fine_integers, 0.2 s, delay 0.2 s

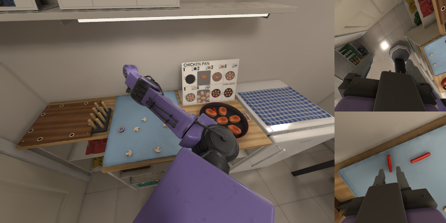R 661 -473 58, 8 -14 -99, -83 -55 1, 34. L 493 319 405, 0 0 -100, 0 -100 0, 94. Base. Head -54 49. Camera 97 -64 612, 38 -54 -75, -81 -58 0
66120,-47277,5822,26859,-14429,2158,3357,49295,31938,40521,31416,-4,13,9400,0,0,0,-9479,8491

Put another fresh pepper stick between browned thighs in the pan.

66455,-47366,5024,26871,-14460,2361,3357,49234,31978,40532,31418,-2,12,9400,0,3,2,-9477,8491
